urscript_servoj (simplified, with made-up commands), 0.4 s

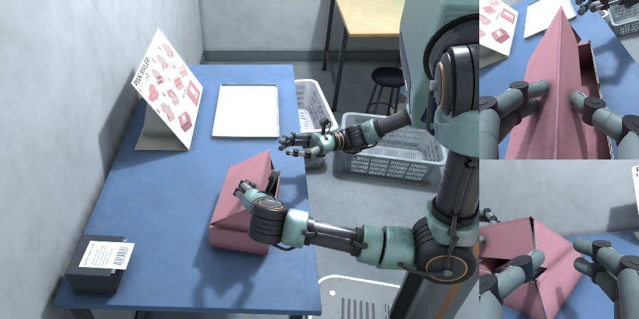R joints -32 6 85 145 -53 -49, 360 -157 125, 85 52 12, 53 -84 -15, 30, tips 0 -24 146, 12 23 147, -12 23 147. L joints -12 5 106 62 -77 -14, 407 68 152, 24 -82 -51, -92 -2 -39, 24, tips 0 19 142, 12 -17 143, -12 -28 145. Torso joints 828. Base. Camera 278 776 877, 18 -74 -65, -98 -22 -2
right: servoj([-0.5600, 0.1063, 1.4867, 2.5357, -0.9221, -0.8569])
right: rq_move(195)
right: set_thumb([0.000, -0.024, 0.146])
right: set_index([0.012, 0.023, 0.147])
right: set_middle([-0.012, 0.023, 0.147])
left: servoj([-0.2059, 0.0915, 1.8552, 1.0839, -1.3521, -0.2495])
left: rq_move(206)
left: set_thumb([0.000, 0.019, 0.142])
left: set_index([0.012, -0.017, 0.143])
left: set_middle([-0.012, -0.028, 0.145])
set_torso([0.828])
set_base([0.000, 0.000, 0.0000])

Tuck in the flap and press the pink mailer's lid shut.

right: servoj([-0.5602, 0.1073, 1.4881, 2.5357, -0.9205, -0.8554])
right: set_thumb([0.000, -0.024, 0.145])
left: servoj([-0.2525, 0.0865, 1.8534, 1.1146, -1.2362, -0.4334])
left: rq_move(212)
left: set_thumb([0.000, 0.021, 0.144])
left: set_index([0.012, -0.018, 0.145])
left: set_middle([-0.012, -0.020, 0.145])
